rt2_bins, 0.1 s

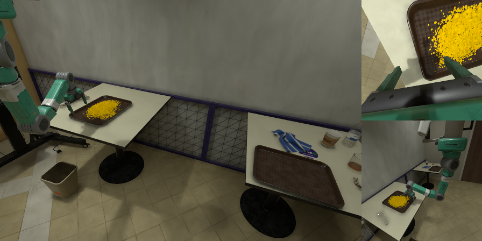R 401 124 882, 17 -1 -99, 98 -2 17, 110. Base. Camera -419 -873 1521, 81 25 -54, 33 -94 6

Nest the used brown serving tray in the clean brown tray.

0 128 128 121 128 128 128 0 128 128 128
